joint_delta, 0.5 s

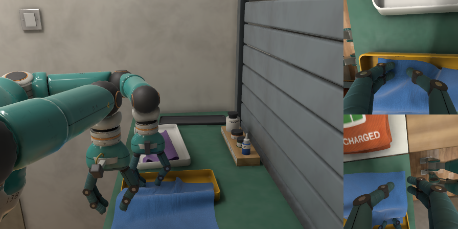R joints 125 81 -82 128 105 -85 -98, 411 -192 77, 0 0 -100, -99 14 0, 26, tips 0 -22 146, 12 21 147, -12 21 147. L joints 114 39 -70 95 89 -94 -102, 493 -4 21, 0 1 -100, 100 -5 0, 23, tips 0 20 145, 12 -20 146, -12 -20 146. Torso joints 341. Base. Camera 497 -819 477, 7 95 -31, 100 -8 -3

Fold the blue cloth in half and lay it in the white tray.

R501501501501501500501501t500500500m500500500 L512496507472504489480505t500504501i500500500m500500501 B500500500
